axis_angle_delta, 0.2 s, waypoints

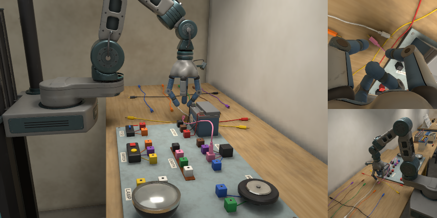R 497 -26 927, -3 -10 -99, -31 -95 11, 9, tips 0 -51 157, 22 0 158, 0 -23 109, -22 0 157. Base. Camera 251 -1026 1247, 16 93 -32, 99 -17 1

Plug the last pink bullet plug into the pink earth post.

position: 0.0 -0.1 -1.2; rotation: -0.01 0.00 1.00 0.5; gripper: 0.9; thumb: 0.0 0.0 0.0; index: 0.0 0.0 0.0; middle: 0.0 0.0 0.1; ring: -0.1 0.0 0.0
base: 0.0 0.0 0.0
